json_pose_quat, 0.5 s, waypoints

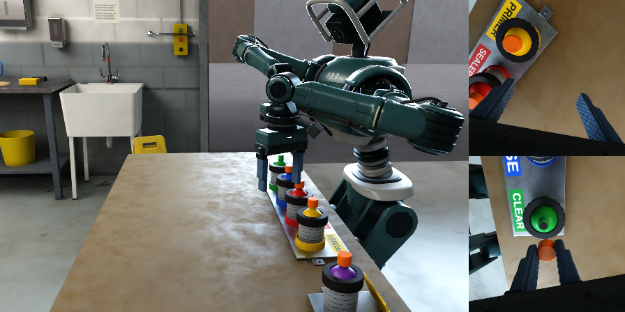R 266 33 146, -1 0 -100, 98 20 -1, 23. L 330 405 158, 0 1 -100, 88 47 0, 84. Base. Camera 507 1292 490, -8 -95 -29, -100 8 1
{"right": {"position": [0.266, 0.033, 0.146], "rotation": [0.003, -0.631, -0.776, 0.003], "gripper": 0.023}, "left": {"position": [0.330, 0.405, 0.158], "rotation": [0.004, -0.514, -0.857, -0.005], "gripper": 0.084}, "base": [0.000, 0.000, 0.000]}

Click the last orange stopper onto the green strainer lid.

{"right": {"position": [0.264, 0.044, 0.149], "rotation": [0.004, -0.631, -0.776, 0.001], "gripper": 0.000}}
